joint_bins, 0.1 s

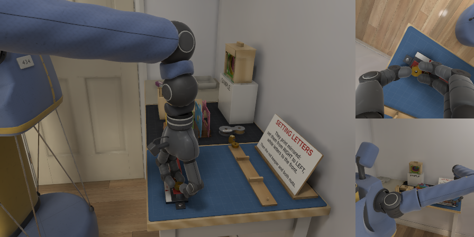R joints 117 55 -123 99 -77 13 4, 761 -463 39, 1 0 -100, -62 79 0, 13, tips 0 -18 158, 15 17 160, -15 17 160. Torso joints 535. Base. Camera 792 -1012 481, -6 91 -41, 100 7 0

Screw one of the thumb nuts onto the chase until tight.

128 128 129 128 127 128 165 0 128 128 128 128 128 128 128 128 128 127 128 128 128
